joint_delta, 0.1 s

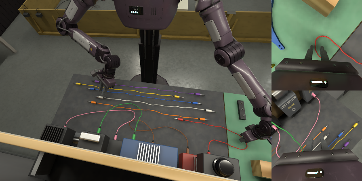R joints 11 50 -57 125 10 -94 93, 402 -214 987, 44 -37 -82, -64 -76 0, 24. L joints 36 32 25 27 -23 -67 8, 519 602 871, 8 3 -100, 42 -91 0, 24. Torso joints 894. Base. Camera 732 104 1731, -43 -15 -89, -18 98 -7

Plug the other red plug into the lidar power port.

L474491531579459444533500 B500500500
